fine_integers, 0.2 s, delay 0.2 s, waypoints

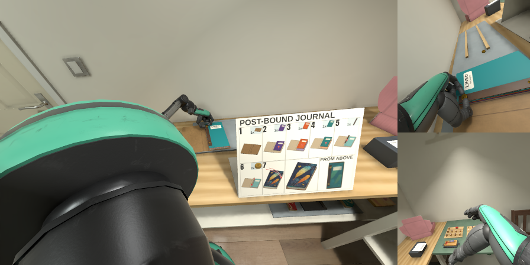R 379 -427 568, 67 43 -60, 67 -71 24, 96, tips 15 -12 123, 21 106 124, 4 106 125, -13 107 122, -28 104 102. L 433 607 25, 5 -16 -99, -98 21 -8, 5, tips 21 -32 106, 18 -59 108, 7 -45 63, -10 -43 56, -22 -42 51. Base. Head 58 38. Camera 88 73 532, 36 67 -65, 84 -53 -8
37947,-42715,56835,-24506,-11478,-13443,9600,1494,-1203,12306,2111,10564,12424,395,10633,12532,-1255,10668,12163,-2811,10437,10222,43266,60724,2506,19264,-23917,2331,509,2132,-3209,10599,1821,-5943,10798,671,-4494,6271,-994,-4287,5590,-2194,-4201,5081,0,0,0,10111,6632

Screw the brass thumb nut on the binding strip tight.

38021,-42680,56910,-24545,-11453,-13467,9600,1492,-1200,12307,2112,10562,12425,393,10631,12533,-1256,10666,12164,-2812,10435,10223,43301,60582,2629,19366,-23841,2312,1345,2139,-2573,10674,1721,-6343,10798,671,-4496,6262,-1006,-4311,5580,-2159,-4202,5072,-62,20,5,10086,6623
